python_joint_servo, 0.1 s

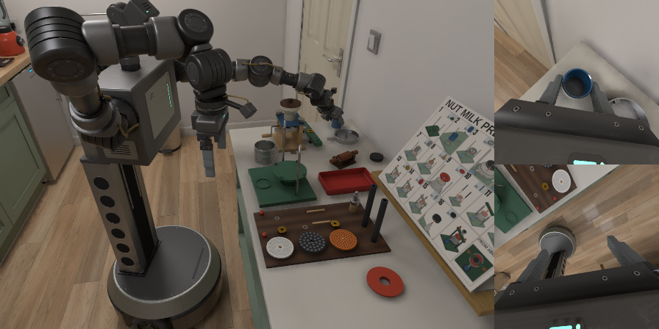R joints -17 142 34 109 -77 48 139, 422 -388 343, 0 0 -100, 0 -100 0, 110. L joints 89 15 -127 28 -54 -7 -20, 798 458 34, 45 49 -74, 74 -68 0, 53. Torso joints 642. Base. Camera 598 -1024 768, -13 82 -56, 99 15 -2
right.servo_j([-0.294, 2.479, 0.599, 1.897, -1.338, 0.839, 2.423])
right.gripper.move(0.110)
left.servo_j([1.558, 0.255, -2.221, 0.485, -0.946, -0.127, -0.345])
left.gripper.move(0.053)
torso.move(0.642)
base.move(0.000, 0.000, 0.000)

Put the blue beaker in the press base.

left.servo_j([1.557, 0.254, -2.222, 0.481, -0.945, -0.124, -0.347])
left.gripper.move(0.046)
